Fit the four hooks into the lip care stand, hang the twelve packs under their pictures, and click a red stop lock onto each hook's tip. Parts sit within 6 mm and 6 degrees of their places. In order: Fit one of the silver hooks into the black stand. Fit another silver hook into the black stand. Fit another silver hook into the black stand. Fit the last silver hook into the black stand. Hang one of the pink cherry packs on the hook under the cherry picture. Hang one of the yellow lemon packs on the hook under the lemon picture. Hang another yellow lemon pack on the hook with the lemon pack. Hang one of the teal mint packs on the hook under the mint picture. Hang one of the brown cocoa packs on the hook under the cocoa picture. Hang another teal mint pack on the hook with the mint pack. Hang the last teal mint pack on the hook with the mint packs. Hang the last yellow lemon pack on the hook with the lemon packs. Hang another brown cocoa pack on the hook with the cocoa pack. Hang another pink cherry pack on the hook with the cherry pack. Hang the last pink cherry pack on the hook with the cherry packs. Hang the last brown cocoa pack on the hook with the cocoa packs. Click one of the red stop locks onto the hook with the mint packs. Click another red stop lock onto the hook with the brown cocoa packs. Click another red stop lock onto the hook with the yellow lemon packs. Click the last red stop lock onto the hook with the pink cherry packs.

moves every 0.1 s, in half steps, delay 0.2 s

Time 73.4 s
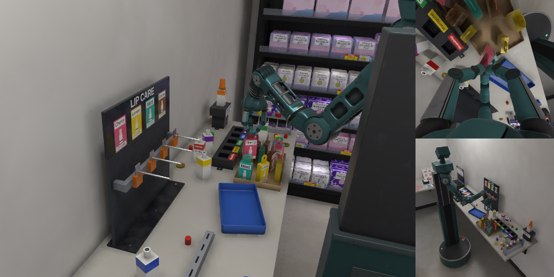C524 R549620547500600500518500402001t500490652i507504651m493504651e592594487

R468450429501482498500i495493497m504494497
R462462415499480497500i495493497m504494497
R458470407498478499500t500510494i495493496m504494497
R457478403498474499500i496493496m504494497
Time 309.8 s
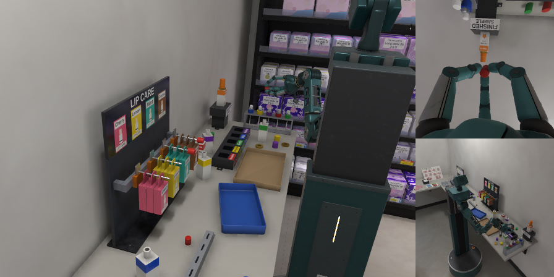C524 R584615661414529543449458425015t500485652i514508652m487508652e626643580

R508518502503516516500
R504510501501510509500
hold
R500500500500500500500
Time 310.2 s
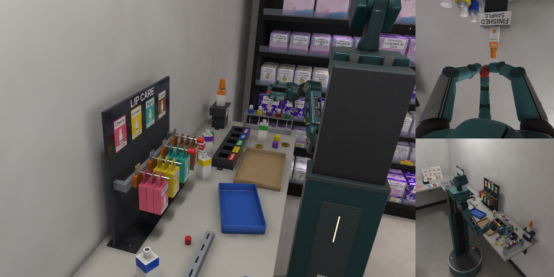C524 R586619662418516555445452432015t500485652i514508652m487508652e626649573

hold
hold
B497500500
B493500500
R499500497 B487500500
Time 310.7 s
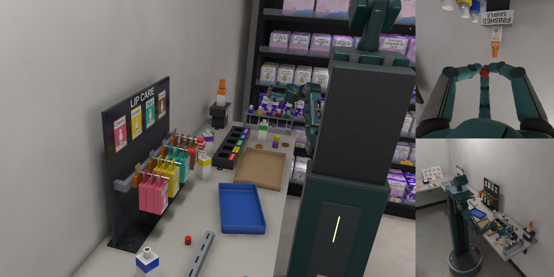C524 R586619662418516555445452432015t500485652i514508652m487508652e626649572

B481500500
B475500500
B470500500
B465500500
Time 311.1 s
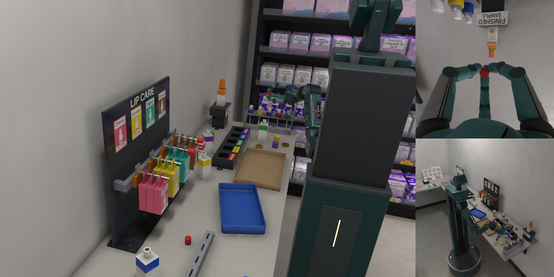C524 R585619656418516555445452432015t500485652i514508652m487508652e625649568

B461500500
B456500500
B451500500
B447500500
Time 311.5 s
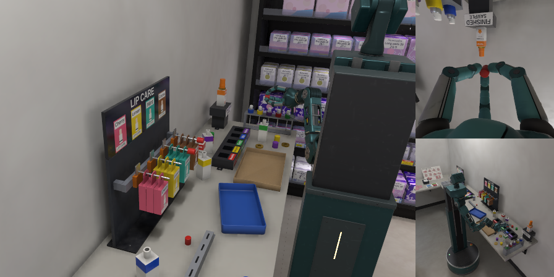C524 R580619639418516555445452432015t500485652i514508652m487508652e619649549

B443500501
B440500501
B437500500
B434500500
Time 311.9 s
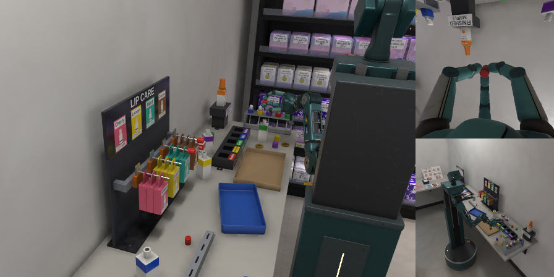C524 R573619615418516555445452432015t500485652i514508652m487508652e612649526

B431500500
B429500501
B427500500
B425500500
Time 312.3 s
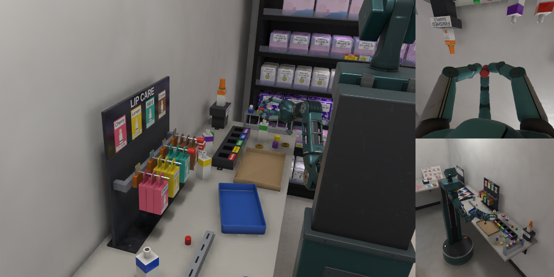C524 R565619587418516555445452432015t500485652i514508652m487508652e604649498

B425500500
B425500501
B425500501
B425500500
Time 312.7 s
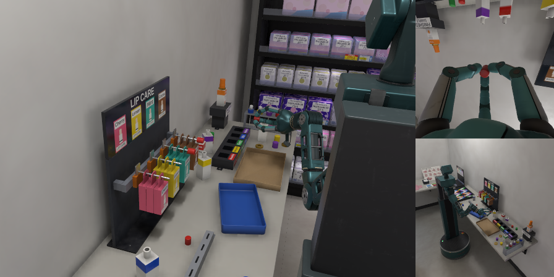C524 R556619556418516555445452432015t500485652i514508652m487508652e596649467

B425500500
B426500500
B428500501
B431500501
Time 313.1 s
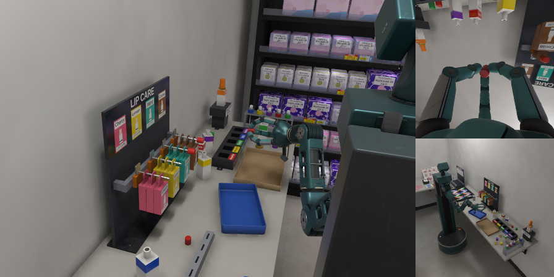C524 R548619529418516555445452432015t500485652i514508652m487508652e589649444

B433500500
B435500500
B438500500
B442500500
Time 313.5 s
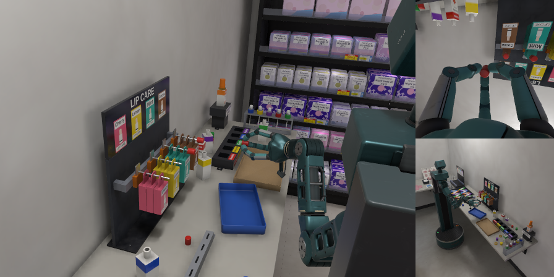C524 R540619501418516555445452432015t500485652i514508652m487508652e581649415

B446500500
B449500500
B454500501
B459500501
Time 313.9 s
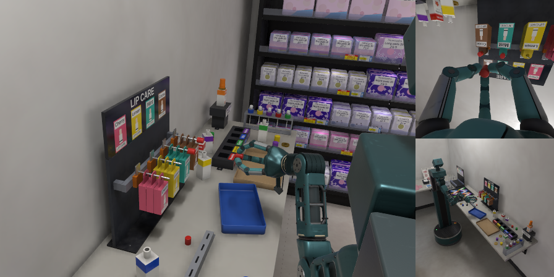C524 R532619474418516555445452432015t500485652i514508652m487508652e572649385

B463500500
B468500500
B473500500
B479500500
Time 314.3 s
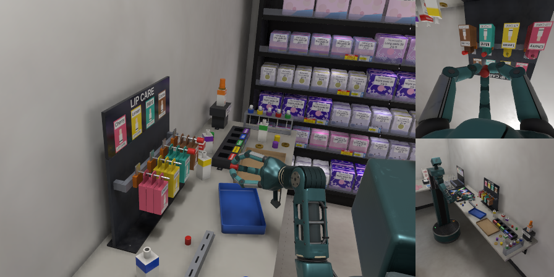C524 R528619459418516555445452431015t500485652i514508652m487508652e568649370

B484500500
B490500500
hold
hold
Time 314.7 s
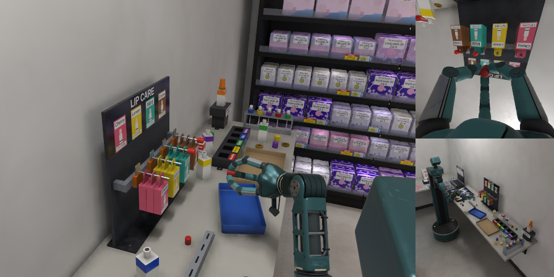C524 R525619452418516554445452431015t500485652i514508652m487508652e566649363

hold
hold
hold
hold
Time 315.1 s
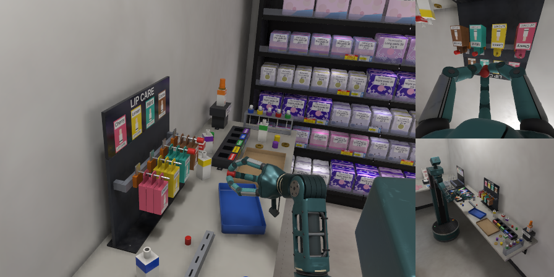C524 R526619452418516554446452432015t500485652i514508652m487508652e566649363

hold
hold
R480500502
R457498503
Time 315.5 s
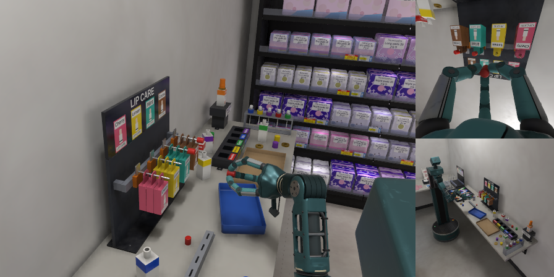C524 R526619452418516554446452432015t500485652i514508652m487508652e566649363

R437498506500502500500
R429500507
R428500509
R430498510500502500500
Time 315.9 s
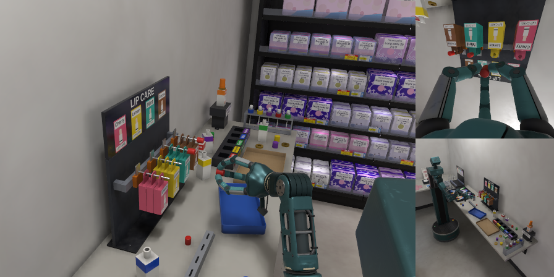C524 R516619453418516555445451432015t500485652i514508652m487508652e561649363

R440498513
R450500514
R464500510
R477500506
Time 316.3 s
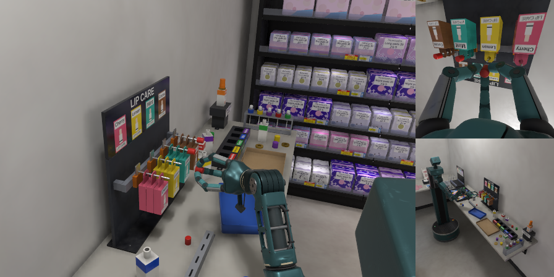C524 R501619456418516556445452432015t500485652i514508652m487508652e552646365

R491498503
hold
R500500500
hold
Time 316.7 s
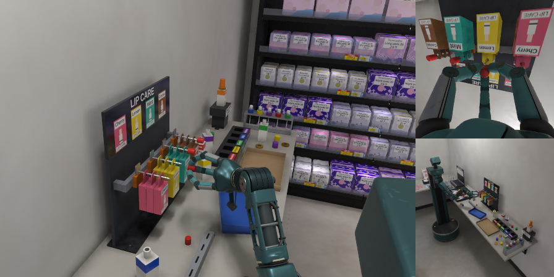C524 R498619457418516556445452432015t500485652i514508652m487508652e550645365

hold
R497500501
R496500505
R493500508
R493500510
R493500508500498500500
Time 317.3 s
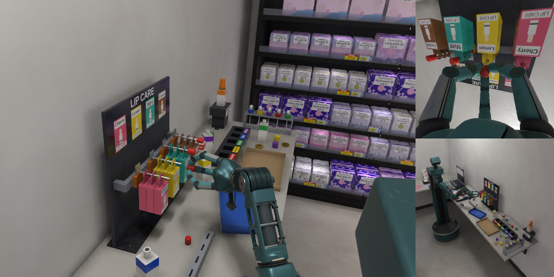C524 R497619457418516556445452432015t500485652i514508652m487508652e550644366

R493500508
R493498508
R491498508
R493498508502500501500
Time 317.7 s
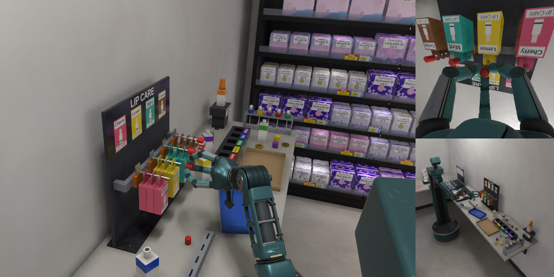C524 R495619459418516555445452432015t500485652i514508652m487508652e549643367

R493500508
R493502508
R490500505
R490500505
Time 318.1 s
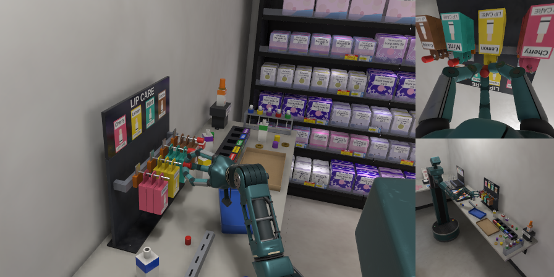C524 R494619461418515555445452431015t500485652i514508652m487508652e548642368

R489498503
R489498503
R489498503
R489500503
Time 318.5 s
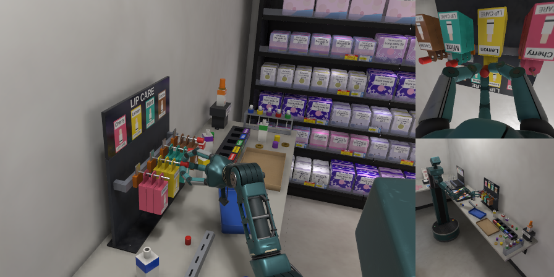C524 R491619462418515555445452431015t500485652i514508652m487508652e547641368

R489500503
R489500503
R489500503
hold
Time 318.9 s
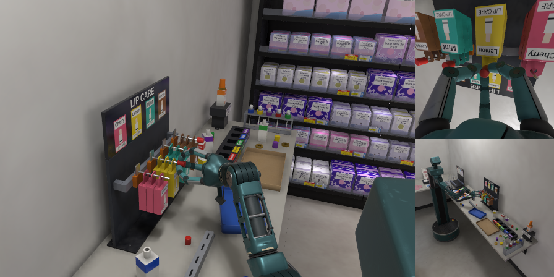C524 R489619463418515555445452431015t500485652i513508652m486508651e546640369

hold
R497500501m509493495
R504500501i490495495m509493496
R506500500t500507497m509493495
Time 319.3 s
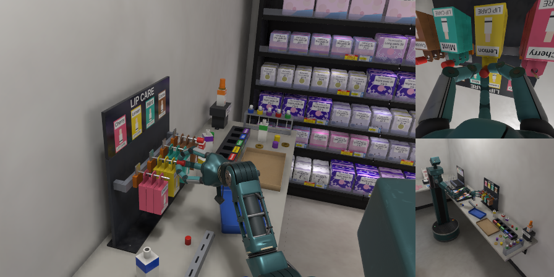C524 R489618463418515555445452431015t500485652i513508651m487508651e546640369

R506500500i490495495m509493495
Rm509493495
R504498499m509493495
Rm509493495
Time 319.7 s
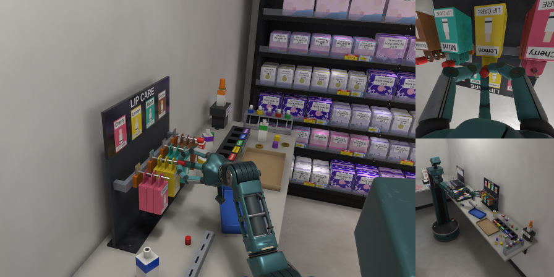C524 R490618463418515555445452431015t500484652i513508652m486508652e546640369

Rm509493495
Rm509493495
Rm509493495
Rm509493495
R500498500m509493495
R497498501t500505498i492496496m507495496
Rt500502499i497499499m502498499
Rt500499500i501500500m499500500
Rt500499500i501501500m499501500
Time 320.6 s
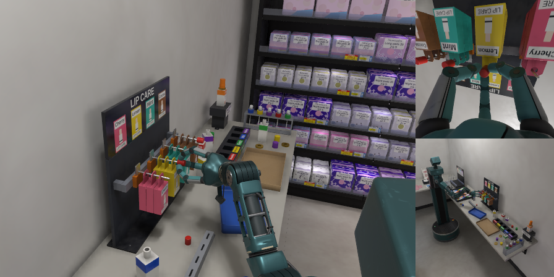C524 R490618463418515555445452431015t500484652i514508652m486508652e546640369

Rt500498500i502501500m498501500
Rt500498500i502501500m498501500
Rt500496500i504502500m496502500
Rt500496500
Rm497502500
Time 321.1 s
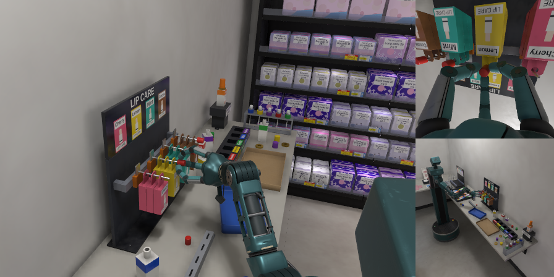C524 R490618463418515555445452431022t500481652i517510652m484509652e546640369

Ri502501500
Rt500499500
hold
hold
R509502497
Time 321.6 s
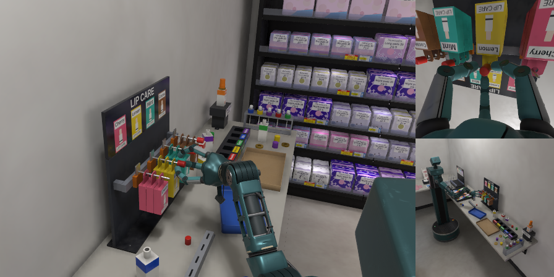C524 R489618463418515555445452431030t500477652i520512652m480511652e546640369

R521502494
R539502489
R550500486498498499500
R554496488494494494500
R547494491490490486500
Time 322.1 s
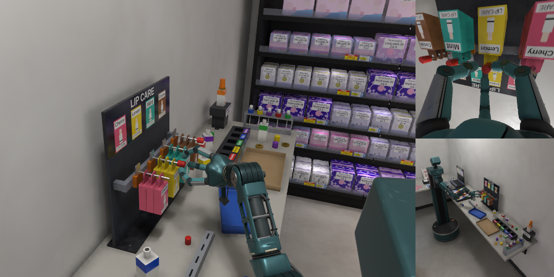C524 R494619462418515555445452431030t500477652i520512652m480511652e548641368

R535490494486488479500
R527488494483488474500
R517488493482488469500
R509488490482488469500
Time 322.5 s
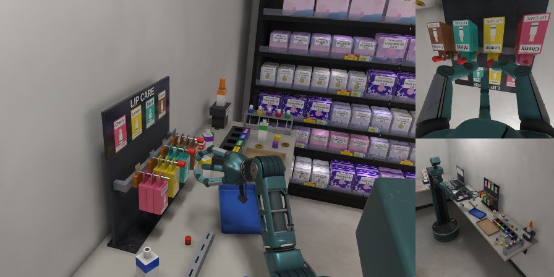C524 R504617459417529547445452432030t500477652i520512652m480511652e553636374

R501488490480488469500
R495490490481488467500
R487490488481490467500
R483492486481490467500
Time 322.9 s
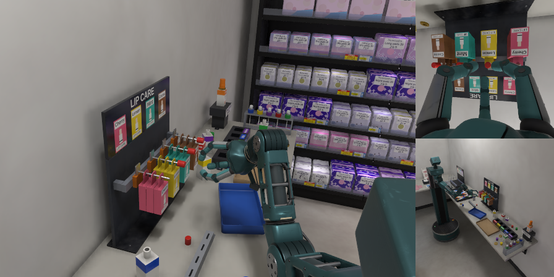C524 R506616457422553535440456433030t500477652i520512652m480511652e550624382

R481496486483490466500
R479500485483492466500
R478504485483492466500
R476508484483490466500
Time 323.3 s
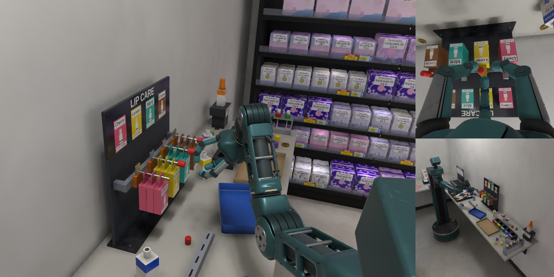C524 R503615454436574521435463434030t500477652i520512652m480511652e542611386

R476514482483490466500
R478518483485492466500
R480524483487494469500
R482532484488494471500
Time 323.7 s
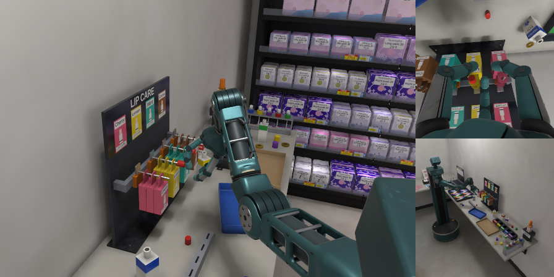C524 R499618450456590506431471433030t500477652i520512652m480511652e533599386

R486540485491494476500
R491548489493494481500
R495560494495496488500
R499564497
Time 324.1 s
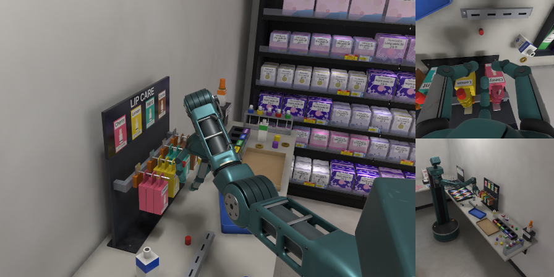C524 R496626446475597497429479432030t500477652i520512652m480511652e527595384

R500552500
R500536500
R500518500
hold
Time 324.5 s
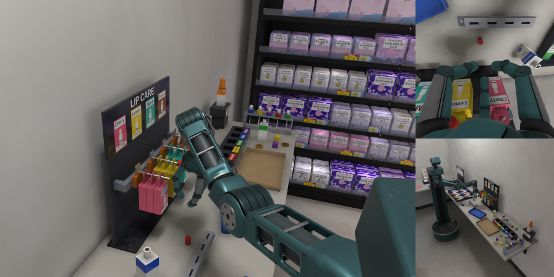C524 R495637445479598495430481432030t500477652i520512652m480511652e526601382

hold
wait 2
R502512501
R502526501499502502500
R502548501
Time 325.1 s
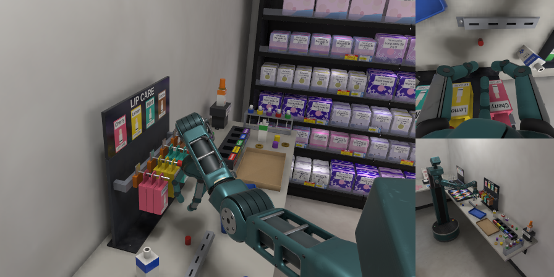C524 R495639445478598495430481431030t500477652i520512652m480511652e527602382

R500564500
R500572500
R500572500
R500572500
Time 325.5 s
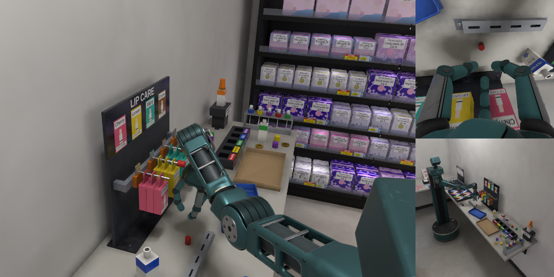C524 R496650445478597495429480432030t500477652i520512652m480511652e528608381

R500570500
R500558500
R500542500
R500530500
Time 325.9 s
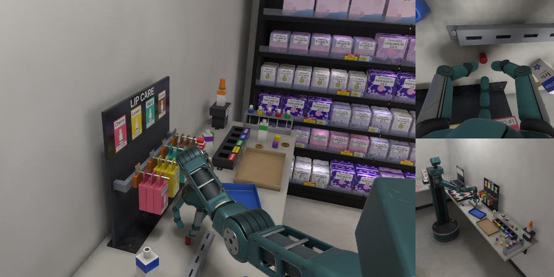C524 R496665445478597495429480432030t500477652i520512652m480511652e529613379

R500522500
R500512500
R500506500
hold
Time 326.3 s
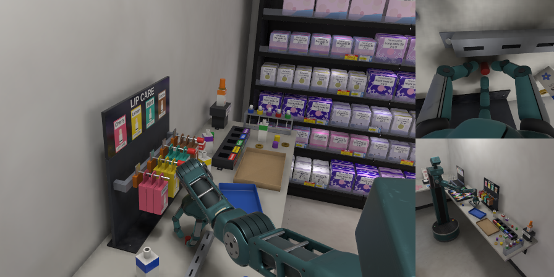C524 R496672445478597495429480432030t500477652i520512652m480511652e529614379

hold
Rt500502500i498499500m501499500
Rt500504500i496498500m503498500
Rt500504500
Rt500504500i496498500m503498500
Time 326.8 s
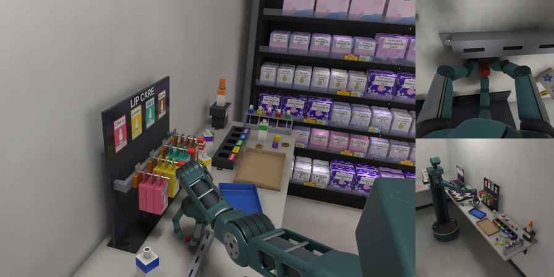C524 R496672445478597495429480432026t500479652i519511652m481511652e529614379

Rt500504500i496498500m503498500
Rt500504500i496498500m504498500
Rt500504500i496498500
Rt500499500i499500500m500500501
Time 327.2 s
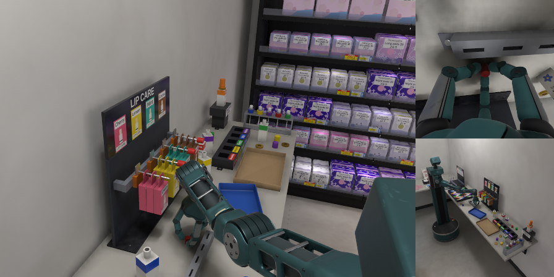C524 R496672445478597495429480432018t500483652i515509652m484509652e529614379

Rt500503499i495497498m504498498
Rt500506497i491495495m509495495
Rt500509496i489494494m511494494
hold
Rm509495495
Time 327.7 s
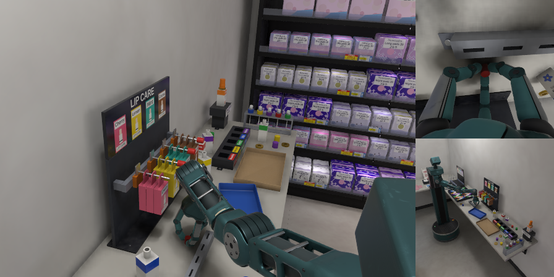C524 R496672445478597495429480432015t500485652i513508652m486508652e529614379

hold
hold
R500492500t500506497i491495495m507496497
R500482500t500505497i493496496m505497497
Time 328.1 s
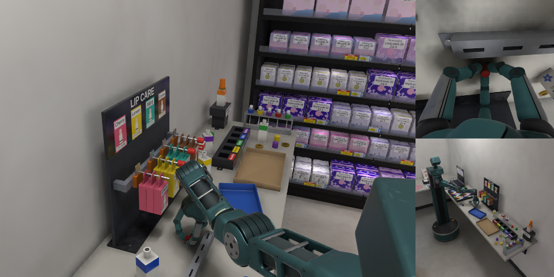C524 R496672445478597495429480432014t500485652i514508652m487508651e529614379

R500464500
R500448500
R500428500t500505498
R503414499
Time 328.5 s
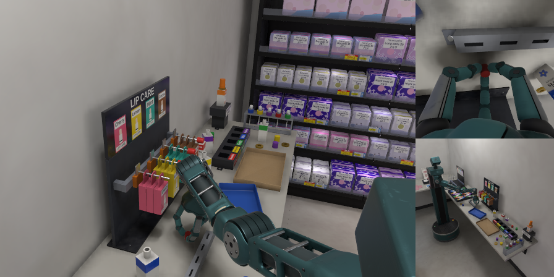C524 R495665446477597495429480432015t500485652i514508652m486508651e529613379

R503402499
R501402498
R500412500498502506500
R500426500498506514500
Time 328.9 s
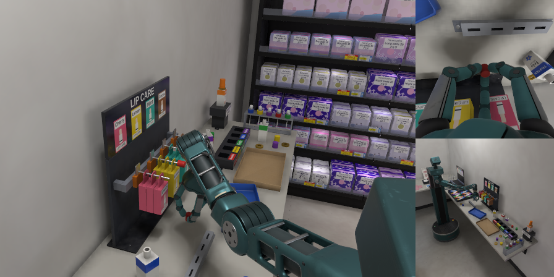C524 R496648445477597495429480432015t500485652i514508652m486508651e528608381

R501442503496510520500
R501454503494512525500
R501466503493514529500
R501476503494516532500
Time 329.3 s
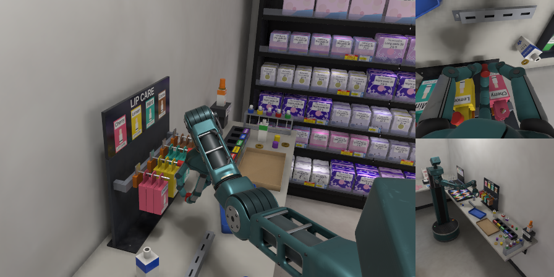C524 R495632446464593495428469437015t500485652i514508652m486508651e530601384

R501486504494518532500t500506497i492495496m506496497
R499492504492518533500i492495496m506496497
R499498504490518532500i492494495m506496497
R501502503490518532500i492494495m507495497
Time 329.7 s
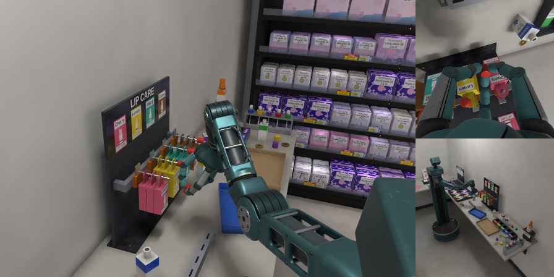C524 R494628446443582497431450448015t500485652i514508652m486508651e537605386

R501504503488518532500t500506497i492494495m507495497
R501506503486518531500i492494496m507495497
R502506501486520531500t500507497i491494495m507495496
R501506498485520529500i491494495m508495496
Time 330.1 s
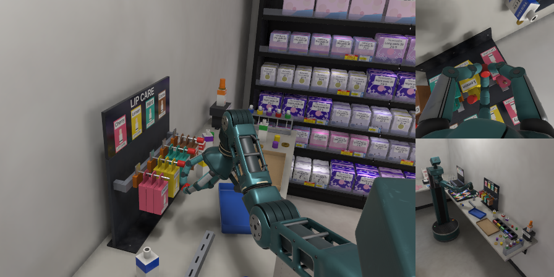C524 R494628447425566500439431463015t500485651i513508652m486508652e544611387

R503506499483520528500
R503506499481520528500
R505506497479520527500
R506504495480520525500
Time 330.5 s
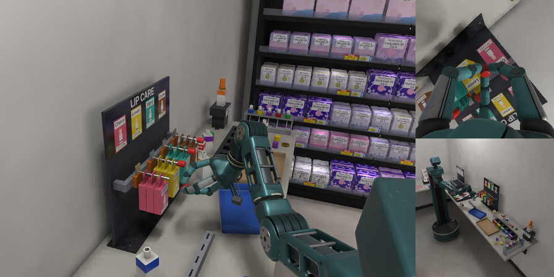C524 R494629447413549506451415481015t500485652i514508652m486508651e549618385

R508504496478518524500
R506502495478518524500
R508502494476518524500i491493495m507495496
R508500494476518524500i491493495m507495496
